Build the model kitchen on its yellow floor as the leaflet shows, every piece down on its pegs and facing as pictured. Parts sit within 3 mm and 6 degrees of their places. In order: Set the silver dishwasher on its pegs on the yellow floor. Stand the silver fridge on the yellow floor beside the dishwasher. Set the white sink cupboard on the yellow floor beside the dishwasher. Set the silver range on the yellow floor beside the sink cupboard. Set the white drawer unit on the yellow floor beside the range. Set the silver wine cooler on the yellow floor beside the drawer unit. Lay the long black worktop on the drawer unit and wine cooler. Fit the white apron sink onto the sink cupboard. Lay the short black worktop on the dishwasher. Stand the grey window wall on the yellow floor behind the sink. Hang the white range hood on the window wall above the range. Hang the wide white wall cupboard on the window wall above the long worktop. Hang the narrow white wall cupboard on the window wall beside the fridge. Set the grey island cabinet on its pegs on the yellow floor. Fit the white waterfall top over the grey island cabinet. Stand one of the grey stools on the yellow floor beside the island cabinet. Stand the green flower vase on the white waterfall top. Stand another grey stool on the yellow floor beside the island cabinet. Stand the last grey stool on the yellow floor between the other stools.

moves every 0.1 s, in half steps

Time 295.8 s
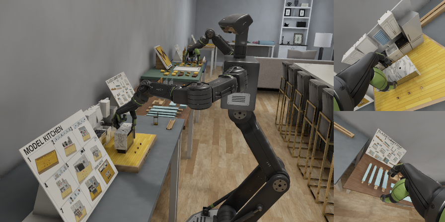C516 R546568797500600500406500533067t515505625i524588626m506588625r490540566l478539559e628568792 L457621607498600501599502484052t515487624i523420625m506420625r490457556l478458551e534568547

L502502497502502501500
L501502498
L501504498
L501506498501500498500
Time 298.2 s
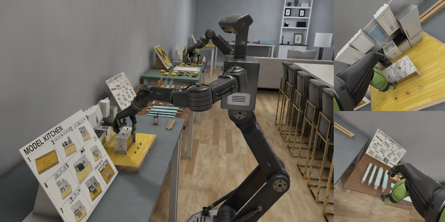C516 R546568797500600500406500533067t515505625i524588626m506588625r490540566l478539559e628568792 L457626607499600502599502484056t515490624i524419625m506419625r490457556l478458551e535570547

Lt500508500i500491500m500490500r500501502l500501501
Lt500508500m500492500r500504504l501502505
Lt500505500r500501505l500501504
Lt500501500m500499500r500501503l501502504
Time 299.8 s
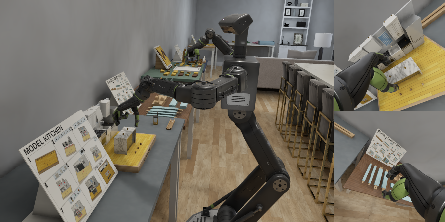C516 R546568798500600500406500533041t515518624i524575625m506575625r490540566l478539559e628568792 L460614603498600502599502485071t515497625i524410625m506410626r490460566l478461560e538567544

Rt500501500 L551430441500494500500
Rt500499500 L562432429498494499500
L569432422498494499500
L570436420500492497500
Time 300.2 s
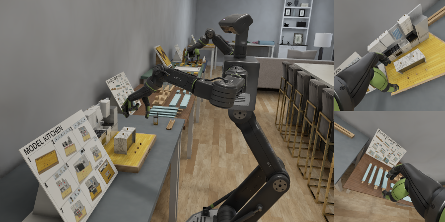C516 R546568797500600500406500533043t515518624i524575626m506576625r490540566l478539559e628568792 L474599588498600501599502490071t515497625i524410625m506410626r490460566l478461560e554563536

L569436422500492497500
L569434422500494497500
L570434420500494497500
L570436420500492497500
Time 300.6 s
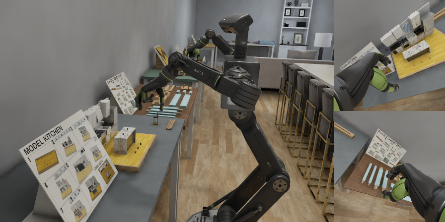C516 R546568797500600500406500533043t515518624i524575626m506576625r490540566l478539559e628568792 L487587572499600501600501494071t515497625i524410625m506410626r490460566l478461560e574561531

L570436420498492499500
L567438422498494499500e559512500
L557446432501494498500e543514505
L543458449501496498500
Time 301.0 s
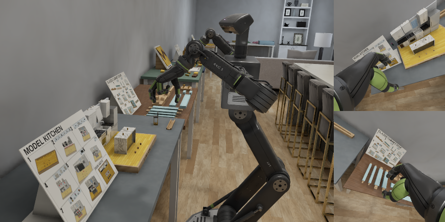C516 R547568797500600500406500533043t515518624i524575626m506576625r490540566l478539559e628568792 L503572555499600501600501500071t515497625i524410625m506410626r490460566l478461560e587564531

L527472465500496497500
L514486480
hold
hold
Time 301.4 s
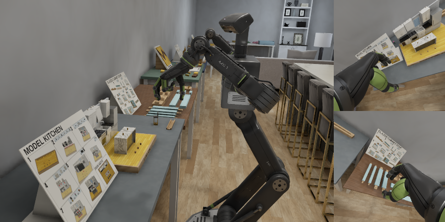C516 R547568797500600500406500533043t515518624i524575626m506576625r490540566l478539559e628568792 L506570551500600500600500501071t515497625i524410625m506410626r490460566l478461560e589564531

hold
hold
hold
L496500502
L494500501
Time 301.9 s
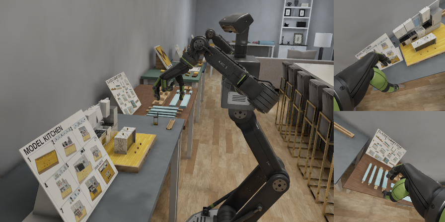C516 R547568797500600500406500533043t515518624i524575626m506576625r490540566l478539559e628568792 L506570551500600500600500501071t515497625i524410625m506410626r490460566l478461560e589564531

hold
hold
hold
B501502500
B505508500
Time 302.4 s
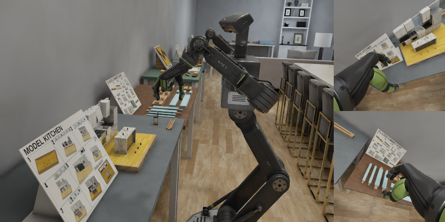C516 R547568797500600500406500533043t515518624i524575626m506576625r490540566l478539559e628568792 L506570551500600500600500501071t515497625i524410625m506410626r490460566l478461560e589564531

B512517500
B519526500
B526535500
B531542500
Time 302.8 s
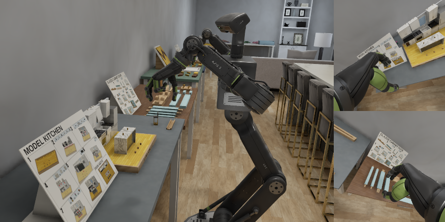C516 R540568791499600500406500533043t515518624i524575626m506576625r490540566l478539559e618567783 L499569545500600500600500501071t515497625i524410625m506410626r490460566l478461560e579564522

L493504495 B534547500
B536551501
B537552501
B537551500
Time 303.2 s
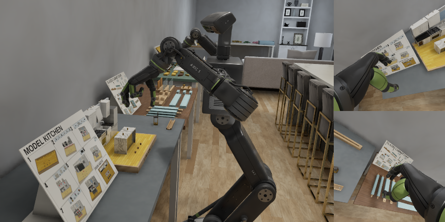C516 R518568769500600500406500533043t515518624i524575626m506576625r490540566l478539559e600568764 L477570522501600500600499501071t515497625i524410625m506410626r490460566l478461560e561564502

B536550500
B534546500
B530541500
B525534500
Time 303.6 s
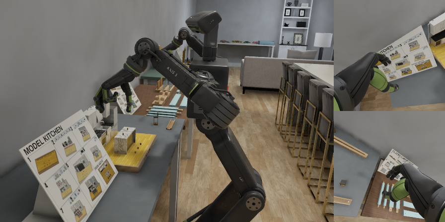C516 R499568750500600500406500533043t515518624i524575626m506576625r490540566l478539559e582568746 L459571504501600501600499501071t515497625i524410625m506410626r490460566l478461560e543564485

B519526500
L508494506499500502500 B512517500
B505508500
L508494506
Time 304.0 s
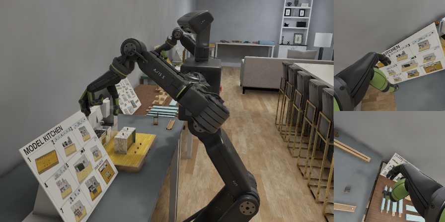C516 R492568743500600501406500533043t515518624i524575626m506576625r490540566l478539559e575568738 L452571497501600500600499501071t515497625i524410625m506410626r490460566l478461560e536564477

hold
hold
hold
hold
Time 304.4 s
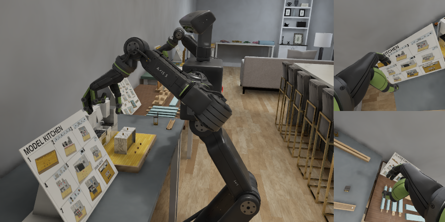C516 R493568744500600500406500533043t515518624i524575626m506576625r490540566l478539559e575568739 L453570498500600500600500501071t515497625i524410625m506410626r490460566l478461560e536564478

hold
hold
hold
hold
